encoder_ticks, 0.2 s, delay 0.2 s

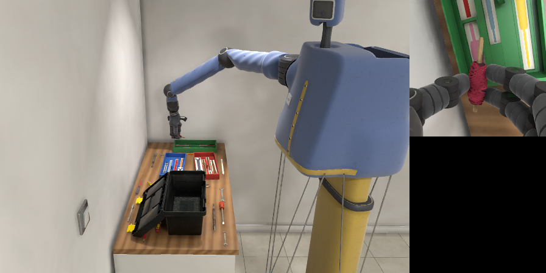R joints 86 73 -124 63 -61 -1 19, 557 -995 97, -13 -26 -96, 40 87 -29, 15, tips 0 -20 176, 15 18 178, -15 17 178. Torso joints 903. Base. Camera 717 1294 1061, -14 -91 -39, -99 15 1
3024,2880,640,2759,1357,2035,2265,15,0,-20,176,15,18,178,-15,17,178,903,0,0,2048

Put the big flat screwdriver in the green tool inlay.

2994,2930,652,2851,1427,1898,2105,0,0,-10,172,15,10,175,-15,10,175,903,0,0,2048
